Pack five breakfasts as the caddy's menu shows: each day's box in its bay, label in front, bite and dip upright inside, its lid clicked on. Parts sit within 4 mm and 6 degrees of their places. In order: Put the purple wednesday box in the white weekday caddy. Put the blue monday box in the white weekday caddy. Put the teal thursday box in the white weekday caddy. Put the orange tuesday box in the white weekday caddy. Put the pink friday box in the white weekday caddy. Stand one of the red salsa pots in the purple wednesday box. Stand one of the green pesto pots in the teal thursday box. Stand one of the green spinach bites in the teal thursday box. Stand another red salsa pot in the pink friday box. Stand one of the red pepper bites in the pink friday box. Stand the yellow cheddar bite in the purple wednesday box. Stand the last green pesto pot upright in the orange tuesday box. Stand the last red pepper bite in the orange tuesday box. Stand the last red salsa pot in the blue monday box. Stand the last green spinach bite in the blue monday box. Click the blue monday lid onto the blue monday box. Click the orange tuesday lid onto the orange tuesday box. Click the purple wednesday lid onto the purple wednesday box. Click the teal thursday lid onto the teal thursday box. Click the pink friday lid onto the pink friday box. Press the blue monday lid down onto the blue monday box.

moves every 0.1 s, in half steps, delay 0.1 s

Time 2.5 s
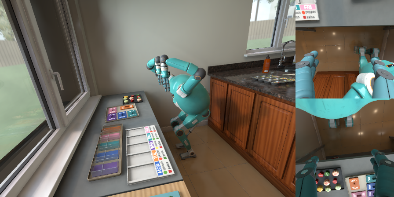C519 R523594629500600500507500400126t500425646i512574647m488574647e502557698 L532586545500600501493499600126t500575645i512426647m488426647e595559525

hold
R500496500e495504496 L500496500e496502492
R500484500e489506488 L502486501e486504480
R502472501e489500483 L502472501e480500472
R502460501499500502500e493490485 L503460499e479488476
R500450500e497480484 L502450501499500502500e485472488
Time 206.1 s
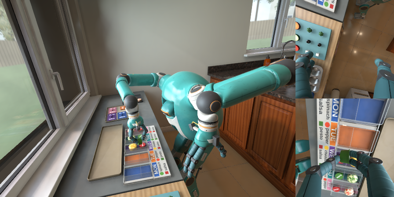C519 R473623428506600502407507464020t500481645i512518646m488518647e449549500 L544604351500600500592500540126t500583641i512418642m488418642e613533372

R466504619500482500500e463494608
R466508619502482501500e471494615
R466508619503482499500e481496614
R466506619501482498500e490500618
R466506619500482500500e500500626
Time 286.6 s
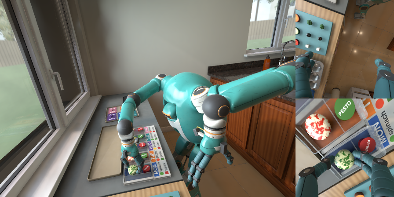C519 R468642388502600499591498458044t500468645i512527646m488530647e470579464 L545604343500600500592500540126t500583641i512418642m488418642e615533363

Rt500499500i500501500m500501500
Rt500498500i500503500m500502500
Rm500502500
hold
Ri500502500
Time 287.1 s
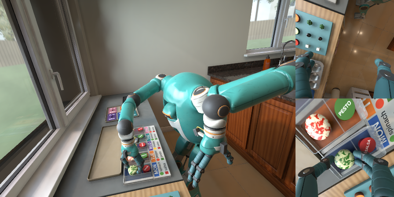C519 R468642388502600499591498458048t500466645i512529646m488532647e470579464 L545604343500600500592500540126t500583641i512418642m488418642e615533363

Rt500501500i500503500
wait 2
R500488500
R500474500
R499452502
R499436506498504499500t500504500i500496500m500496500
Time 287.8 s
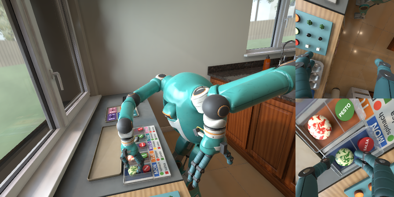C519 R467638388502600499591498458049t500466645i512532646m488532647e469576464 L545604343500600500592500540126t500583641i512418642m488418642e615533363

R497444528500518500500t500512500i500489500m500488500
R494464552501532498500t500512500i500488500m500488500e449484551
R492484565501540498500t500512500i500489500m500488500
R491496567500542500500t500502500i500499500m500499500
R492504565501542498500t500504499i500497500m500496499
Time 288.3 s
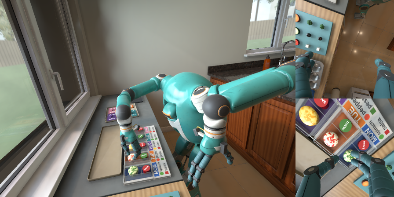C519 R466627400502600498577497437024t500480646i512520646m488520647e456574477 L545604343500600500592500540126t500583641i512418642m488418642e615532363

R492506565503542499500t500503500i500497500m500496500
R492508565503542499500t500505500i500495500m500495500
R490508564500542500500i500496500m500496500
R489508566500542500500i500498500m500498500
R492508565501542498500t500504499i500497499m500496499
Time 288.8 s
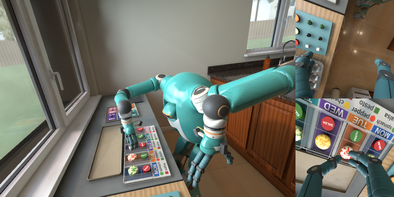C519 R464629418501600497547497412015t500484645i512516646m488516647e447578494 L545604343500600500592500540126t500583641i512418642m488418642e615532363

R493508563503542499500t500501500i500499500m500499500
R493508559503538499500t500499500i500499500e482502554
R495506544500528500500t500498501
R496502526500518500500
R497500512
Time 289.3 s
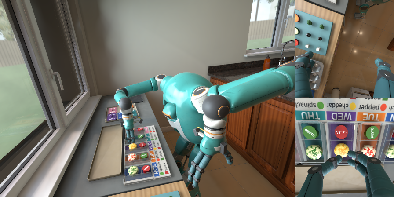C519 R462631432500600497516497401013t500484646i512515646m488514646e443579507 L545604343500600500592500540126t500583641i512418642m488418642e615533363

R500502504501504498500
hold
hold
R500500500
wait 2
R500510500
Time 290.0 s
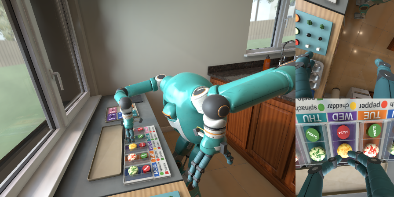C519 R462631433501600497513497401014t500484646i512515646m488514646e443580508 L545604343500600500592500540126t500583641i512418642m488418642e615533363

R503524499
R503534499502500501500
R503536499
R503528499
R503518499
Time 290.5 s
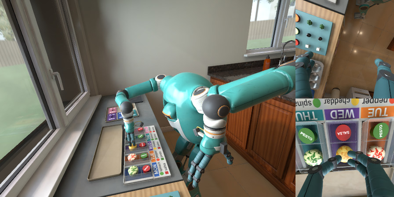C519 R463639433500600498513498401014t500484646i512515646m488514646e444584507 L545604343500600500592500540126t500583641i512418642m488418642e615533363

R500508500
hold
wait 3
R497502501
R495502501t500499500
R492502502
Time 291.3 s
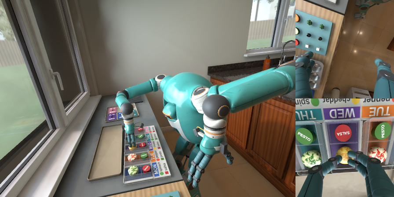C519 R462640433500600498513498401013t500485645i512515646m488514646e444584507 L545604343500600500592500540126t500583641i512418642m488418642e615533363

R491502504
R491502504
R493502503
R496502502t500498501
hold
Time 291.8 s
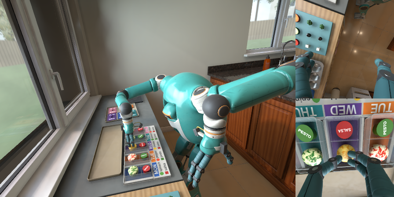C519 R461640434500600498513498401012t500485645i512515646m488514646e444584508 L545604343500600500592500540126t500583641i512418642m488418642e615533363

R499496502
R499486502t500498501
R500470500
R500462500t500501500
R500468500
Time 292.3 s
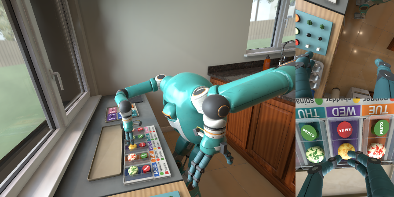C519 R461634434500600498513498401014t500484646i512515646m488514646e443581508 L545604343500600500592500540126t500583641i512418642m488418642e615533363

R500478500
R500488500
R500494500
hold
hold
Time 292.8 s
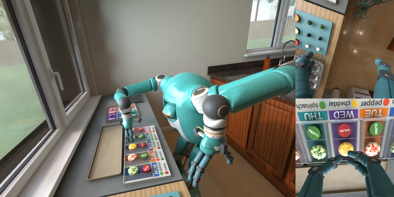C519 R461631434500600498513498401013t500485646i512515646m488514646e443579508 L545604343500600500592500540126t500583641i512418642m488418642e615533363

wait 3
R501500498506488501500t500491500i500508500m500509500
R502502497513476505500t500488500i500511500m500512500
R505502496515470506500
R504502498515466506500
R504504498516464505500
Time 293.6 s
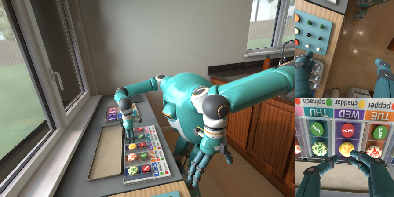C519 R461631434496600507530507405034t500474646i512524646m488525646e445577502 L545604343500600500592500540126t500583641i512418642m488418642e615533363

R504504498514464504500
R505502499508464502500
R505502499503464499500
R505504499500464500500
R504504498500464500500e499492502
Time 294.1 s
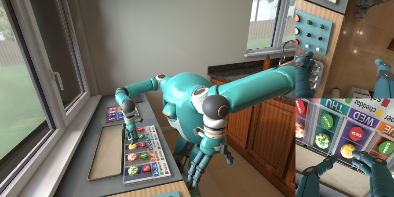C519 R462632434491599513560516422036t500473646i512526646m488526646e446576498 L545604343500600500592500540126t500583641i512418642m488418642e615533363

R503502499500464500500
R503502499500464500500
R504504500500464500500
R504504500500464500500
R503502499500466500500
